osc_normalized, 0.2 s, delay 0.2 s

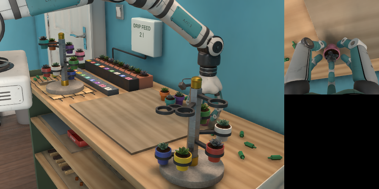R 752 99 50, 0 0 -100, 81 59 0, 54, tips 0 -35 147, 33 -11 147, 21 29 147, -21 28 147, -33 -11 146. Camera 160 -844 504, 33 89 -33, 94 -35 0

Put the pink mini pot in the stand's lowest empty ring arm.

[0.000, 0.000, 0.000, 0.000, 0.000, 0.000, 0.44, 0.000, 0.033, 0.000, -0.034, 0.013, 0.000, -0.022, -0.034, 0.000, 0.026, -0.035, 0.000, 0.030, 0.007, 0.000]
